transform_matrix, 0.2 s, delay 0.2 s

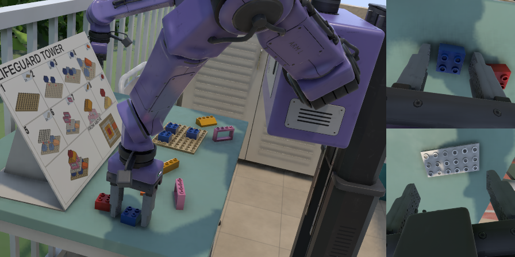R 644 -307 78, 0 0 -100, 28 -96 0, 94. L 368 289 17, 0 0 -100, 98 -17 0, 54. Base. Camera 233 955 515, 5 -91 -40, -98 -12 14
right matrix: 0.961 0.277 -0.002 0.644 0.277 -0.961 0.003 -0.307 -0.002 -0.003 -1.000 0.078; gripper: 0.094
left matrix: 0.175 0.985 -0.001 0.368 0.985 -0.175 -0.003 0.289 -0.003 -0.001 -1.000 0.017; gripper: 0.054
base: 0.000 0.000 0.000

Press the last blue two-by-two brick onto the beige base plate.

right matrix: 0.961 0.277 -0.002 0.644 0.277 -0.961 0.003 -0.307 -0.001 -0.003 -1.000 0.078
left matrix: 0.175 0.985 -0.002 0.367 0.985 -0.175 -0.003 0.289 -0.003 -0.001 -1.000 0.017; gripper: 0.003
